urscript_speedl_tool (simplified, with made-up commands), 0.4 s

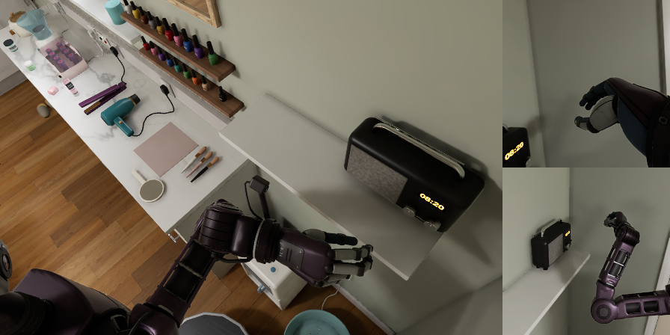R 87 485 165, 88 44 18, 42 -52 -75, 19, tips 13 24 104, 20 55 105, 5 57 105, -9 34 55, -18 33 50. Camera 711, -12 83 54, 99 14 0

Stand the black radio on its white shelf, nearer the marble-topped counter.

speedl(in_tool([0.028, -0.047, 0.088, -0.01, 0.33, -0.65]), a=5)
rq_move(185)
set_thumb([-0.001, -0.012, 0.003])
set_index([0.000, 0.005, 0.001])
set_middle([0.000, -0.001, 0.002])
set_ring([0.000, -0.002, 0.002])
set_little([0.000, 0.000, 0.000])
